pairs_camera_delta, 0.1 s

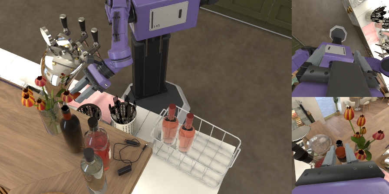R -245 -6 1392, -75 65 11, -54 -70 46, 32. L 149 -424 1602, -1 56 83, -95 26 -19, 94. Camera 1486, 1 -55 -83

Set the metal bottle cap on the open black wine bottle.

R: position x=-19 y=+18 z=-7 rotation rx=-5.4 ry=-6.9 rz=+4.5 grip=-31 | L: position x=+0 y=+0 z=+0
